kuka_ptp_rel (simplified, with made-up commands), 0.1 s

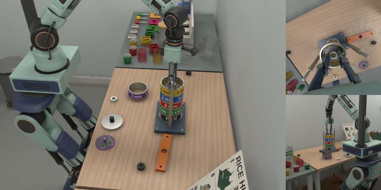R joints -25 39 -42 94 29 59 -19, 552 -42 209, 0 0 -100, -12 -99 0, 30. Torso joints 355. Base. Camera 568 -1011 934, -11 76 -64, 99 12 -2

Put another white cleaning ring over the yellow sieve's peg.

PTP_REL {A1 0.10, A2 0.22, A3 0.15, A4 0.03, A5 0.13, A6 -0.21, A7 -0.05}
GRIP(40.5)
